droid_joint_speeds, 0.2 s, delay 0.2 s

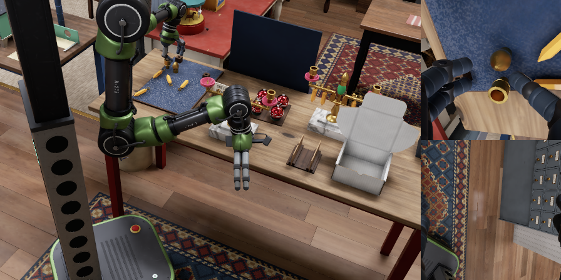R joints 21 -13 128 0 -103 100, 344 -411 260, -17 -61 -77, -51 -62 60, 126, tips 0 -75 146, 12 74 147, -12 74 147. L joints 37 24 60 -6 -105 -16, 502 535 103, 28 11 -95, -89 -34 -31, 38, tips 0 28 146, 12 -27 146, -12 -27 146. Torso joints 773. Base. Camera -175 -1187 1221, 34 67 -66, 91 -42 5

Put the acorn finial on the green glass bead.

[0.00, 0.00, 0.00, 0.00, 0.00, 0.00, 0.00, 0.000, 0.000, 0.000, 0.000, 0.000, 0.000, 0.000, 0.000, 0.000, 0.00, 0.00, -0.01, 0.00, 0.00, 0.00, 0.70, 0.000, 0.000, 0.000, 0.000, 0.000, 0.000, 0.000, 0.000, 0.000, 0.000, 0.000, 0.000, 0.00]
